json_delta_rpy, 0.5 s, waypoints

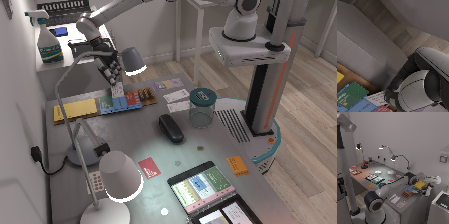R 712 138 42, -39 81 -44, -4 -49 -87, 0, tips 21 57 176, 23 74 178, 9 64 89, -14 61 79, -31 59 72. Base. Camera 618 1254 809, -11 -74 -66, -99 16 -1

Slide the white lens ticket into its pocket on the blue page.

{"arm": {"position": {"x": -1.7, "y": 1.1, "z": -0.5}, "rotation": {"roll": 0.0, "pitch": 0.0, "yaw": 1.0}, "thumb": {"thumb_x": 0.4, "thumb_y": 8.7, "thumb_z": -2.8}, "index": {"index_x": 1.5, "index_y": -9.4, "index_z": -3.1}, "middle": {"middle_x": 0.0, "middle_y": 0.0, "middle_z": -0.1}, "ring": {"ring_x": -0.2, "ring_y": 0.4, "ring_z": -0.5}, "little": {"little_x": 0.8, "little_y": -0.2, "little_z": 0.6}}, "base": {"forward": -0.1, "left": 0.0, "turn_left": 0.0}}
